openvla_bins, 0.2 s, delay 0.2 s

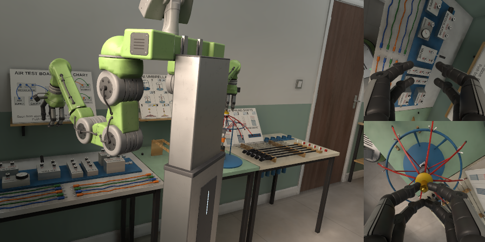R 299 -81 1775, -7 97 22, 7 -22 97, 8, tips 19 -12 146, 18 12 146, -18 5 145, -18 -5 146. L -578 -1 1247, -35 83 43, -68 -55 49, 40, tips 18 28 147, 18 -28 146, -18 -28 147, -18 28 146. Base. Camera 639, 7 -97 -22

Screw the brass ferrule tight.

124 129 124 122 216 147 0 128 128 128 128 128 128 128 128 128 128 128 128 128 128 128 128 128 128 81 128 128 128 128 128 128 128 128 128 128 128 128 128 128 128
